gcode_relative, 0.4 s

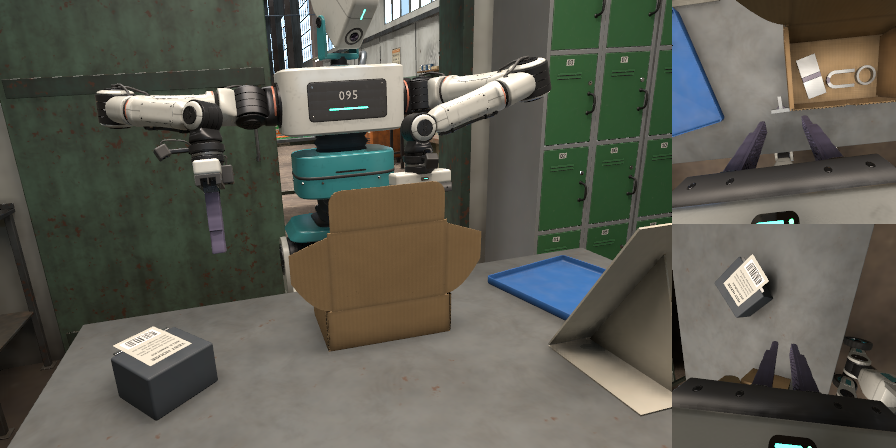R 398 -345 182, 27 0 -96, -96 2 -27, 22. L 380 94 121, 7 0 -100, 4 -100 1, 65. Base. Camera 1277 -293 460, -94 20 -28, 23 97 -6

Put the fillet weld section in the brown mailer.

T2 G91 G1 X-3.1 Y4.8 Z-8.0 A0.0 B-0.7 C-0.2 S72.3
